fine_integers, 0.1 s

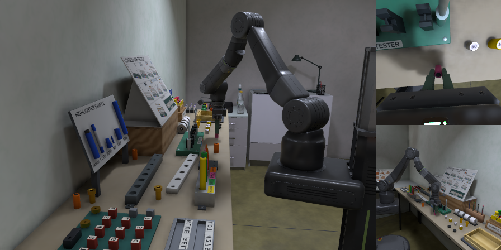R 476 -356 42, 0 0 -100, 25 -97 0, 17. Base. Camera 54 1136 437, 35 -91 -23, -93 -36 0
47626,-35639,4206,-31168,-3921,42,1733,0,0,0

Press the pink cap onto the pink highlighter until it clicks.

47610,-35386,7606,-31184,-3920,21,0,-7,17,0
